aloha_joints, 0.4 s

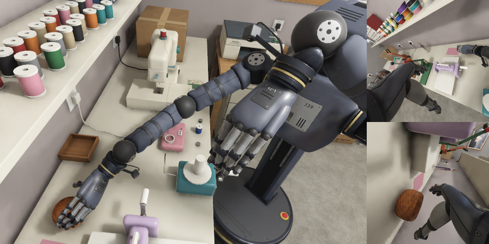R joints 61 21 -45 47 35 -27 -57, 847 -267 844, 73 -47 -50, 55 84 0, 96, tips 15 -18 120, 21 112 121, 4 112 122, -13 113 118, -28 109 99. L joints 120 16 -79 77 82 -97 59, 568 30 1198, 0 0 -100, -100 0 0, 96, tips 15 12 123, 21 -106 124, 4 -106 125, -13 -107 122, -28 -104 102. Torso joints 593. Camera 848 154 1506, -53 -51 -68, -75 66 9
[2.101, 0.286, -1.381, 1.340, 1.427, -1.698, 1.034, 1.00, 0.015, 0.012, 0.123, 0.021, -0.106, 0.124, 0.004, -0.106, 0.125, -0.013, -0.107, 0.122, -0.028, -0.104, 0.102, 1.060, 0.359, -0.781, 0.822, 0.611, -0.477, -1.002, 1.00, 0.015, -0.018, 0.120, 0.021, 0.112, 0.121, 0.004, 0.112, 0.122, -0.013, 0.113, 0.118, -0.028, 0.109, 0.099, 0.593]

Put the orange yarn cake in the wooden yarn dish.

[2.102, 0.286, -1.381, 1.340, 1.427, -1.698, 1.034, 1.00, 0.015, 0.012, 0.123, 0.021, -0.106, 0.124, 0.004, -0.106, 0.125, -0.013, -0.107, 0.122, -0.028, -0.104, 0.102, 1.098, 0.292, -0.832, 0.585, 0.806, -0.325, -1.194, 1.00, 0.015, -0.018, 0.120, 0.021, 0.112, 0.121, 0.004, 0.111, 0.122, -0.013, 0.113, 0.118, -0.029, 0.111, 0.097, 0.593]
